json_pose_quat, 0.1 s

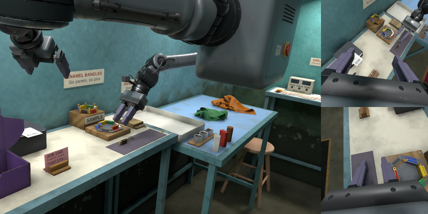R 418 23 84, 1 70 -71, 100 -2 0, 34. L 449 304 289, 37 -63 -68, -86 -50 0, 94. Base. Camera -237 770 436, 52 -81 -28, -82 -56 9
{"right": {"position": [0.418, 0.023, 0.084], "rotation": [0.267, -0.662, -0.646, -0.272], "gripper": 0.034}, "left": {"position": [0.449, 0.304, 0.289], "rotation": [0.199, 0.795, -0.457, 0.346], "gripper": 0.094}, "base": [0.000, 0.000, 0.000]}

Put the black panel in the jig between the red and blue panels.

{"right": {"position": [0.391, 0.029, 0.071], "rotation": [0.258, -0.666, -0.647, -0.266]}}
